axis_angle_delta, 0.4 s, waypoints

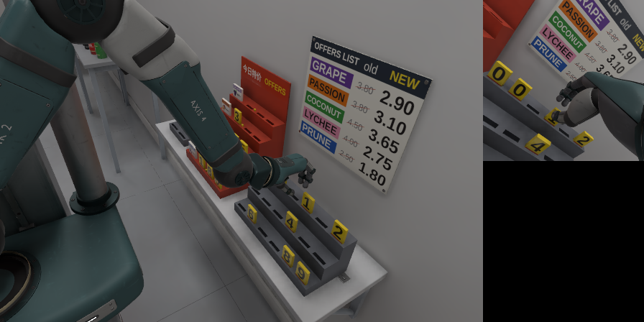R 51 598 190, 0 42 -91, 1 91 42, 21, tips 16 29 124, 24 65 125, 7 65 126. Base. Camera 462 173 688, -68 43 -60, 52 85 2

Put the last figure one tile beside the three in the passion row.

position: -0.1 0.0 0.0; rotation: -0.02 0.00 1.00 0.2; gripper: 2.1; thumb: 0.0 0.0 0.0; index: 0.0 0.0 0.0; middle: 0.0 0.1 0.0
base: 2.2 0.0 -0.1
